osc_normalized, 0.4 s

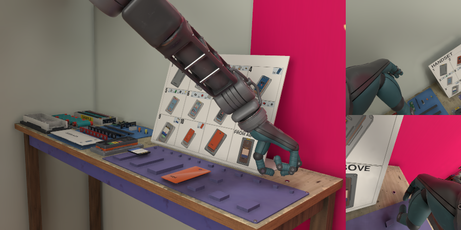R 357 -609 17, 2 -2 -100, 67 -74 3, 4, tips 18 33 107, 18 61 108, 6 43 74, -10 40 66. L 340 -21 445, 0 0 -100, -100 0 0, 96, tips 15 12 123, 21 -106 124, 4 -106 125, -13 -107 122. Base. Camera -343 -997 296, 68 71 -18, 73 -69 2

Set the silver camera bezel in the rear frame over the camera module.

[0.193, -0.056, -0.060, 0.006, 0.001, 0.059, 0.93, 0.000, 0.000, 0.000, 0.000, 0.000, 0.000, 0.000, 0.000, 0.000, 0.000, 0.000, 0.000, 0.000, 0.000, 0.000, 0.000, 0.000, 0.000, -1.00, 0.000, 0.000, 0.000, 0.000, 0.000, 0.000, 0.000, 0.000, 0.000, 0.000, 0.000, 0.000, 0.000, 0.000, 0.000]
